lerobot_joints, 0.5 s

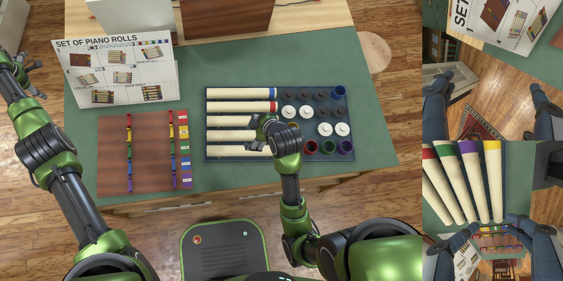R joints -8 -4 135 2 -85 -157, 467 -119 196, 10 30 -95, -99 14 -6, 45, tips 0 -32 145, 12 30 147, -12 30 147. L joints 31 71 26 1 -108 -15, 745 585 270, 49 8 -87, -83 -26 -49, 126, tips 0 75 145, 12 -74 147, -12 -74 147. Torso joints 690. Base. Camera 159 47 1194, 30 -3 -95, -12 -99 0
{"right_j1.pos": -8.5, "right_j2.pos": -3.8, "right_j3.pos": 135.3, "right_j4.pos": 2.1, "right_j5.pos": -84.7, "right_j6.pos": -156.9, "right_grip.pos": 36, "right_thumb_x.pos": 0.0, "right_thumb_y.pos": -31.8, "right_thumb_z.pos": 145.2, "right_index_x.pos": 11.5, "right_index_y.pos": 30.5, "right_index_z.pos": 146.7, "right_middle_x.pos": -11.5, "right_middle_y.pos": 30.5, "right_middle_z.pos": 146.7, "left_j1.pos": 30.7, "left_j2.pos": 71.2, "left_j3.pos": 25.8, "left_j4.pos": 0.5, "left_j5.pos": -107.9, "left_j6.pos": -15.3, "left_grip.pos": 100, "left_thumb_x.pos": 0.0, "left_thumb_y.pos": 75.2, "left_thumb_z.pos": 145.4, "left_index_x.pos": 11.5, "left_index_y.pos": -74.1, "left_index_z.pos": 146.5, "left_middle_x.pos": -11.5, "left_middle_y.pos": -74.1, "left_middle_z.pos": 146.5, "t1.pos": 690.0, "forward.pos": 0.0, "left.pos": 0.0, "turn_left.pos": 0.0}

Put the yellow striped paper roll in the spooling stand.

{"right_j1.pos": -8.5, "right_j2.pos": -4.1, "right_j3.pos": 135.0, "right_j4.pos": 2.0, "right_j5.pos": -84.2, "right_j6.pos": -156.9, "right_grip.pos": 36, "right_thumb_x.pos": 0.0, "right_thumb_y.pos": -32.1, "right_thumb_z.pos": 145.2, "right_index_x.pos": 11.5, "right_index_y.pos": 30.8, "right_index_z.pos": 146.8, "right_middle_x.pos": -11.5, "right_middle_y.pos": 30.8, "right_middle_z.pos": 146.8, "left_j1.pos": 30.7, "left_j2.pos": 71.4, "left_j3.pos": 25.0, "left_j4.pos": 0.5, "left_j5.pos": -107.3, "left_j6.pos": -15.3, "left_grip.pos": 100, "left_thumb_x.pos": 0.0, "left_thumb_y.pos": 75.2, "left_thumb_z.pos": 145.4, "left_index_x.pos": 11.5, "left_index_y.pos": -74.1, "left_index_z.pos": 146.5, "left_middle_x.pos": -11.5, "left_middle_y.pos": -74.1, "left_middle_z.pos": 146.5, "t1.pos": 638.5, "forward.pos": 0.0, "left.pos": -0.1, "turn_left.pos": 0.0}
